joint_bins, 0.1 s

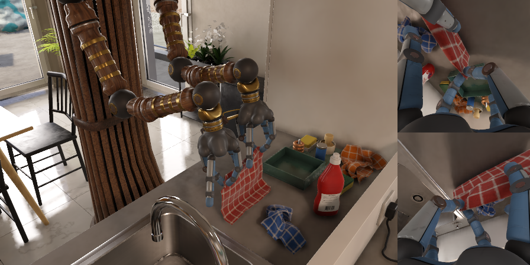R joints -1 22 3 92 -2 -99 -15, 760 -263 1037, 27 -2 -96, 94 22 25, 1, tips 0 -11 176, 116 0 177, -1 9 175, -129 0 171. L joints -39 34 22 79 -16 -95 29, 768 -57 1055, 26 -2 -96, -94 -22 -25, 0, tips 0 12 175, 124 0 174, 1 -7 173, -115 0 177. Torso joints 602. Base. Camera 1223 -991 1686, -54 69 -48, 80 60 -3

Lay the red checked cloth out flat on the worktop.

128 126 128 129 128 127 128 0 128 128 128 128 128 128 128 128 128 128 128 128 127 126 128 129 129 126 129 0 128 128 128 128 128 128 128 128 128 128 128 128 128 128 128 128
